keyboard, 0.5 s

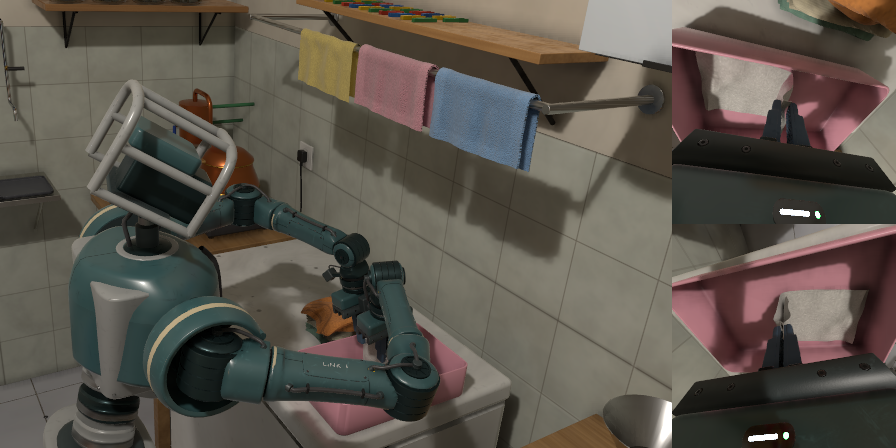R 163 818 1247, 9 98 19, -83 17 -53, 2. L 126 820 1319, 22 97 -3, 84 -17 52, 9. Base. Camera 927, 3 39 92, 100 -8 0

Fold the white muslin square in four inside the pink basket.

R> a33 f16 s14 i3 l3 x2 L> a33 f15 s15 i3 l3 x5
